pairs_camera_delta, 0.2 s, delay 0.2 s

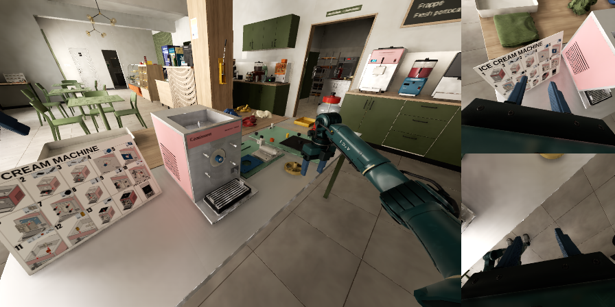R 333 72 631, 0 86 50, 97 -11 19, 66. L -471 -50 321, -13 35 93, 98 -10 18, 43. Base. Camera 531, 0 -87 -50

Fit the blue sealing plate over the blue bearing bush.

R: position x=+0 y=+0 z=+1 rotation rx=-0.1 ry=+0.0 rz=+0.0 | L: position x=+0 y=+0 z=+1 | base forward=+37 left=-37 turn_left=+9.7
